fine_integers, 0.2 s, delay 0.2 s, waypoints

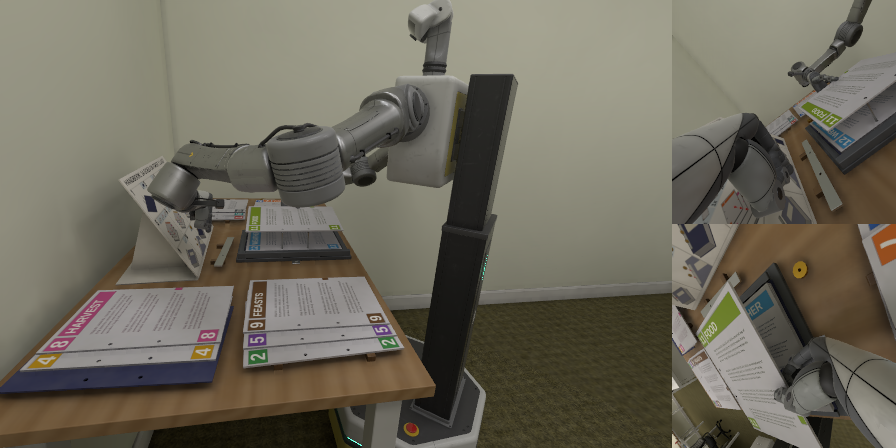R 453 91 859, -89 46 0, 12 22 -97, 0, tips 18 49 132, 24 65 134, 8 61 134, -11 46 60. L 479 461 872, 23 -30 -93, -57 73 -38, 0, tips 22 -47 87, 19 -50 134, 6 -47 80, -11 -43 72. Base. Camera -233 1020 1180, 47 -83 -31, -86 -51 6
45258,9111,85916,-12606,-10015,6559,0,1838,4866,13245,2382,6468,13403,785,6075,13419,-1074,4631,5999,47903,46113,87232,-9700,28061,-5475,0,2245,-4736,8669,1882,-5013,13398,649,-4697,8019,-1053,-4309,7155,0,0,0

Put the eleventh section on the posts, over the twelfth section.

45366,9094,85596,-12463,-9970,6685,0,2034,8045,11347,2273,4670,12710,590,4738,12687,-1072,4634,5992,47958,46043,87259,-9701,28061,-5477,0,2206,-4752,8619,1829,-5158,13490,646,-4639,8084,-1051,-4310,7147,8,-9,-9
